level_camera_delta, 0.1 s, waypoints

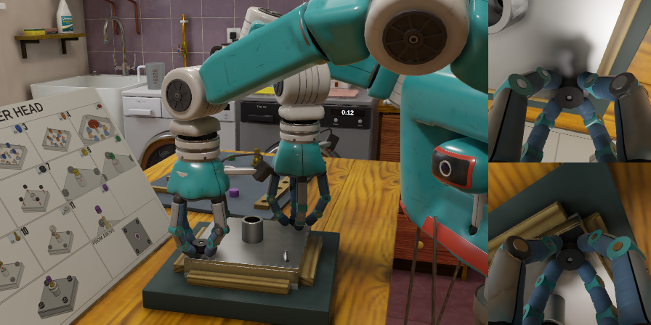R 80 305 763, -1 100 0, 4 0 -100, 23, tips 0 -18 124, 19 0 124, 0 19 124, -18 0 124. L -64 307 673, -1 100 0, 71 0 -70, 24, tips 0 19 124, 19 0 124, 0 -18 123, -18 0 124. Base. Camera 383, 0 27 96, 100 1 0

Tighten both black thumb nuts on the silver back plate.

R500500500500539500483t500509495i483500492m500486493r515500492 L500500500500538500492t500494498i490500496m500506498r508500497 B500500500
